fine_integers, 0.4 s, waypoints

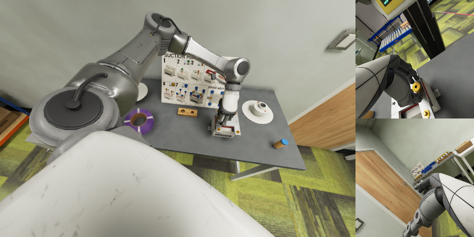R 378 -478 326, 94 30 -17, 31 -95 6, 104, tips 9 -10 133, 25 112 135, 7 113 135, -11 113 131. L 500 83 121, 0 1 -100, 86 51 0, 32, tips 15 -26 134, 25 -74 135, 7 -74 135, -11 -44 71. Base. Head 38 57. Camera 110 42 617, 43 34 -84, 62 -79 0
37804,-47802,32607,-22535,-4268,-19118,10370,876,-997,13307,2490,11225,13492,654,11269,13534,-1139,11308,13134,49952,8265,12053,-15460,-27221,-152,3171,1460,-2639,13404,2526,-7443,13543,719,-7415,13506,-1067,-4365,7132,0,0,0,6641,9869

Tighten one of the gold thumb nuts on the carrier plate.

37820,-47907,32559,-22538,-4266,-19133,10370,877,-993,13309,2491,11221,13493,655,11266,13535,-1140,11305,13136,50097,8130,12001,-14549,-27885,-31,3204,1435,-2637,13401,2525,-7443,13541,669,-7410,13504,-1066,-4357,7075,20,-9,-1,6623,9869
